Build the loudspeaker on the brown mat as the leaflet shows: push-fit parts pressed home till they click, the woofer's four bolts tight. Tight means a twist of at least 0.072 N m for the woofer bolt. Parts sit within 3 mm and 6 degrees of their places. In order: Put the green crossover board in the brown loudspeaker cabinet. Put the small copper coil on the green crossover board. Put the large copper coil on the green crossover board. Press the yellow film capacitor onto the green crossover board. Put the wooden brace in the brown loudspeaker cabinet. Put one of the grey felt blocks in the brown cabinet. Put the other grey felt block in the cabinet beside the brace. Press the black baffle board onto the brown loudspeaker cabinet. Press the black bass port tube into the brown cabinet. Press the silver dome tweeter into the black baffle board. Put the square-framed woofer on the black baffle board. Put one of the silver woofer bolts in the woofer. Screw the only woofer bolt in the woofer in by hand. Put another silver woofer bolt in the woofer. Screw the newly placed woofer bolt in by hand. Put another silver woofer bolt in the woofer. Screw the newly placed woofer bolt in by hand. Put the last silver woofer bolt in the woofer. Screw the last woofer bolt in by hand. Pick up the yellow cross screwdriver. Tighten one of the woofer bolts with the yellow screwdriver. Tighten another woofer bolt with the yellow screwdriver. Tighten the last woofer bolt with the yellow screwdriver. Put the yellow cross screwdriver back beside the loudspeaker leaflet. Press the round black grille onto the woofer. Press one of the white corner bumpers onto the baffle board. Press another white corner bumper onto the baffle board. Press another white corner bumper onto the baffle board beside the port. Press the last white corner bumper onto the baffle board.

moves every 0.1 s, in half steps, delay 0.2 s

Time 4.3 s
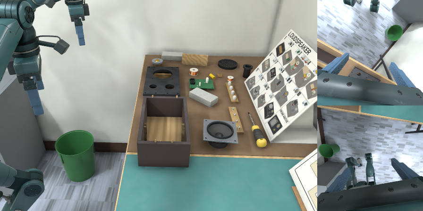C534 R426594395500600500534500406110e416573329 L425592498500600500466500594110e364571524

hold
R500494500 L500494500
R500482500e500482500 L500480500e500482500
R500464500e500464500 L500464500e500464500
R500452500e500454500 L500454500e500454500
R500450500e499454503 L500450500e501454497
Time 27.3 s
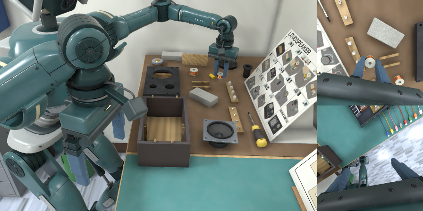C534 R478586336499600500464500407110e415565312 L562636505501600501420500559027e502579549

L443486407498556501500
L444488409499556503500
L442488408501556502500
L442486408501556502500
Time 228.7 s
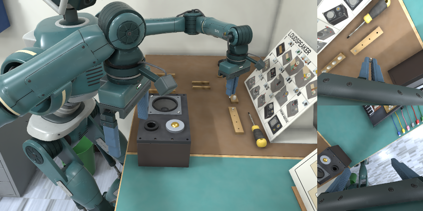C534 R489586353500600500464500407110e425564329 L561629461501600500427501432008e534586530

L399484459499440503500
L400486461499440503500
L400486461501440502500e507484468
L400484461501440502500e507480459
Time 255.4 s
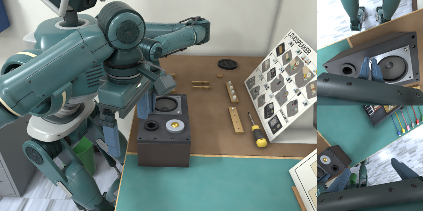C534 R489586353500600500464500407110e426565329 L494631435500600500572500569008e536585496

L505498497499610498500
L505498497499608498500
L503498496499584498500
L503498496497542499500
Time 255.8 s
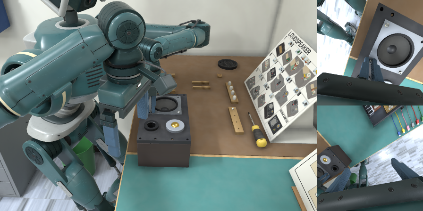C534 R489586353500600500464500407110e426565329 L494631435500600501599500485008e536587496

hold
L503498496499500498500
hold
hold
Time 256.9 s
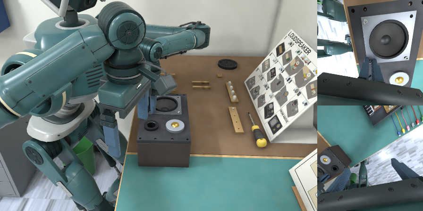C534 R489586353500600500464500407110e426565329 L495631435500600501594500467011e536588496

hold
L500490500
L501464497499498498500
L509448500499490498500
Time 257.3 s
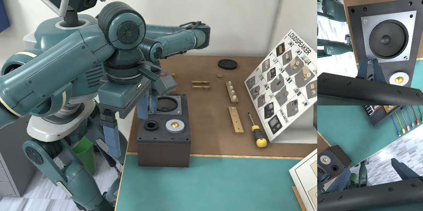C534 R489586353500600500464500407110e426565329 L495631435500600501594500467014e536587496

L522454510500468500500
L540472519500444500506e503470540
L554494526500422500500e506478559
L561510531500408500500e505490566
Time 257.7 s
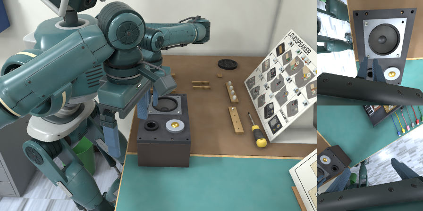C534 R489586353500600500464500407110e426565329 L498621436501600500599499483014e536581500

L564516534500404500500
L564516534499404498500
L564516534500404500500
L564514532500404500500
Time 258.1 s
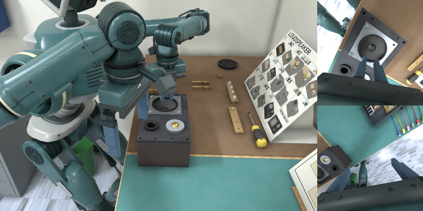C534 R489586353500600500464500407110e426565329 L511623443501600500587499549020e537580514

L564516532500404500500
L564516532500404500500
L566516533499402498500
L566516533499404498500e491500537
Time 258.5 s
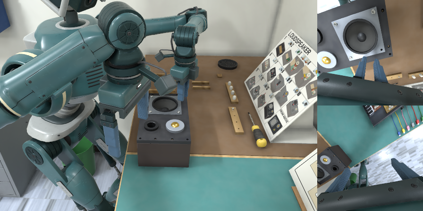C534 R489586353500600500464500407110e426565329 L525627451500600501532499595020e535582525

L564514532500404500500
L564514532500404500500
L564516532500404500500
L564516532500404500500
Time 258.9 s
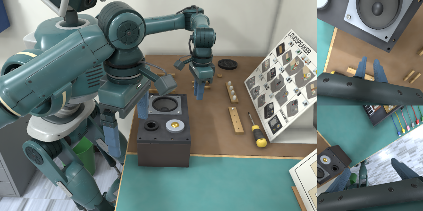C534 R489586353500600500464500407110e426565329 L539630458500600501461499592020e534583532

L564514534500404500500
L564516534499402498500
L564516532499404498500e495500513
L564516532500404500500
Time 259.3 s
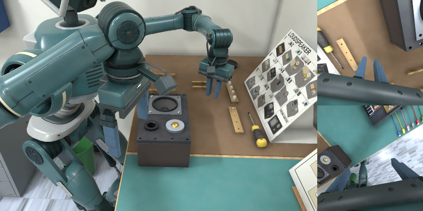C534 R489586353500600500464500407110e426565329 L553633465499600500409499542020e532585537

L564514532500404500500
L562518533500406500500
L560520529499412498500
L546526523499430498500
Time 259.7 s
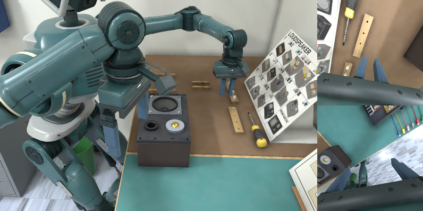C534 R489586353500600500464500407110e426565329 L567637472499600500404499471020e532586538

L523536511500464500500
L508536503500488500500
L502520499
L500504500
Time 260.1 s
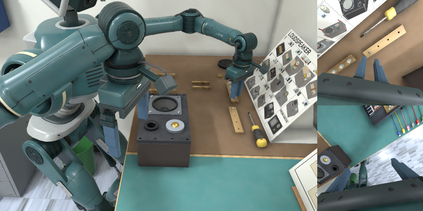C534 R489586353500600500464500407110e426565329 L575644477499600499425499434020e532589538

hold
hold
Re496492497 L500526500502502499500e500500500
L500550500501502497500
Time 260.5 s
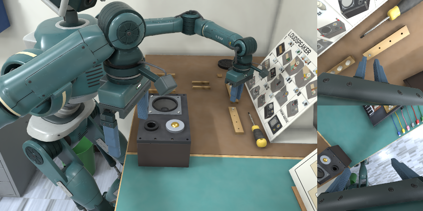C534 R489586353500600500464500407110e426565329 L575645477500600499425499434020e532589538

L498556501
L498544501
L500524500
hold
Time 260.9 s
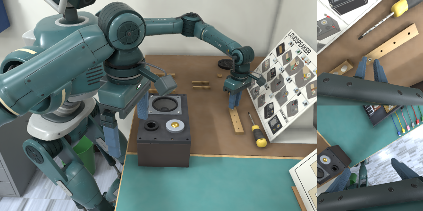C534 R489586353499600500464500407110e425564329 L575655477501600500424500435020e532592538

hold
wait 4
L500500500500500500480
hold
hold
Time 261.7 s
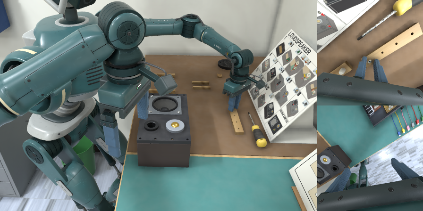C534 R489586353500600500464500407110e425564329 L575656477501600500424500435020e532593537

hold
L500496500
L500472500500498500500
L494448496500494500500
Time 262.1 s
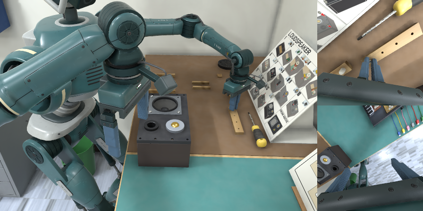C534 R489586353500600500464500407110e425564329 L575656477501600500424500435008e532593537

L469442490500474500500
L446448483500452500500
L431456479501438502500
L425460478501432502500
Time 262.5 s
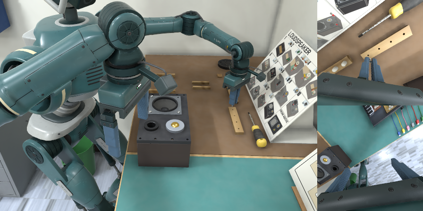C534 R489586353500600500464500407110e425564329 L569645475501600500438501422008e531588540

L425462476501430502500
Re500500500 L425460476499430503500e500478500
L425460476499432503500
L425462476500432500500
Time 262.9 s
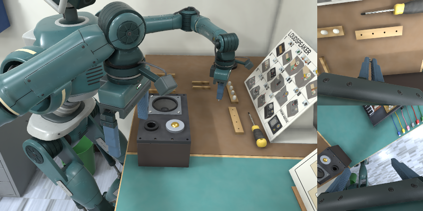C534 R489586353500600500464500407110e425564329 L552636469501600500485500401008e531585541

L425462476500430500500
L425460476499430503500
L425460476499432503500
L425462476501430502500
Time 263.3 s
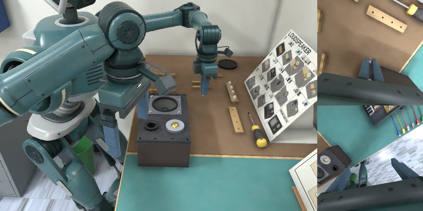C534 R489586353500600500464500407110e425564329 L538628465501600500530500404008e531580538

L427468477500434500500
L435478480498440501500e503468474
L461504487499462503500e503488488
L485528496
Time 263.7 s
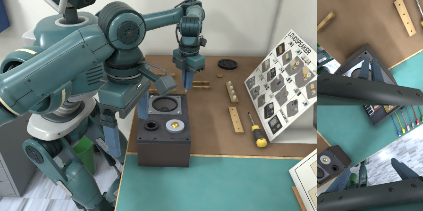C534 R489586353500600500464500407110e425564329 L522621459501600500572499430008e533574532

L497526499
L500510500
hold
hold
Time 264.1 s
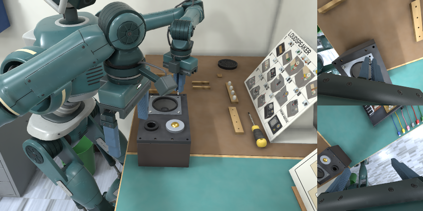C534 R489586353499600500464500407110e425564329 L518624458500600500579500439008e533576531

hold
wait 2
L500502500499498498500
L500504500
L500506500500500500500
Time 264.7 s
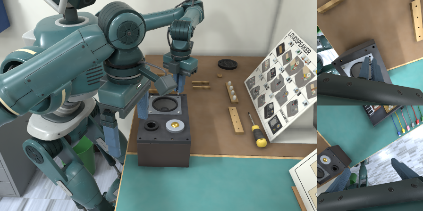C534 R489586353500600500464500407110e425564329 L519625458501600500579499439008e533576531

L500510500
L500512500
L498512501
L500510500
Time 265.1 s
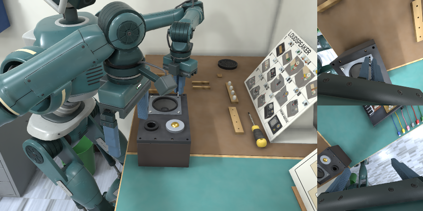C534 R489586353500600500464500407110e425564329 L519627458501600500579500439008e533577531

L500510500
L500510500
L500510500
L500508500
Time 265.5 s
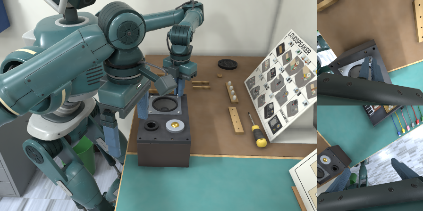C534 R489586353500600500464500407110e425564329 L518629458501600500579499439008e533578532

L500508500
L500508500
L502508499
L500500500
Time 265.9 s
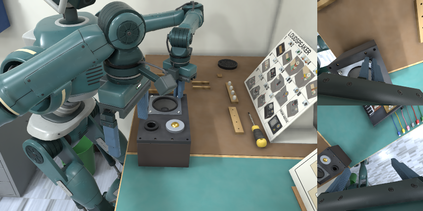C534 R489586353500600500464500407110e425564329 L518630458501600500579499439008e534579532

hold
hold
hold
hold
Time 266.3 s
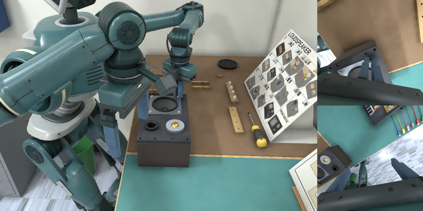C534 R489586353500600500464500407110e425564329 L518630458501600500579499439008e534579532

hold
L502500499500544500500
L501500497500590500500
L501500497500606500500
L502500499499606498500
L500500500499608498500
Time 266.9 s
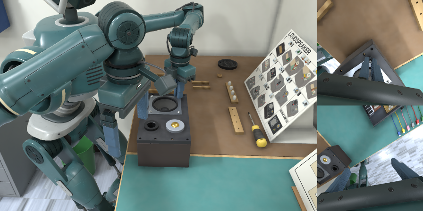C534 R489586353500600500464500407110e425564329 L518630458500600500547500412008e534581531

L500500500500608500500e500502500
L500500500502606499500
L500500500501606497500
L500500500500608500500
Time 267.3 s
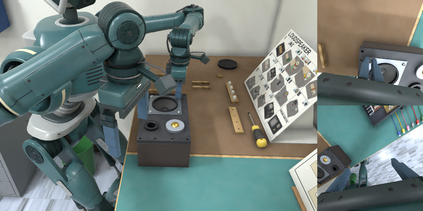C534 R489586353500600500464500407110e425564329 L518630458500600500460500408008e534582531

L500500500500606500500
L501500502500606500500
L501500502502608499500e501502502
L501500502502606499500
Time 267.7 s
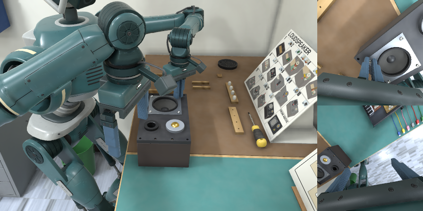C534 R489586353500600500464500407110e425564329 L518630458500600499406500466008e534584531

L501500502502608499500
L501500502499608498500
L503500501499606498500
L504500503502606499500e500498500
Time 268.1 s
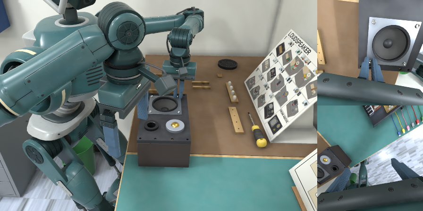C534 R489586353500600500464500407110e425564329 L518630458500600500410500544008e534585531

L504500503502606499500
L504500503501608497500
L503498501501606497500
L504498500501606497500
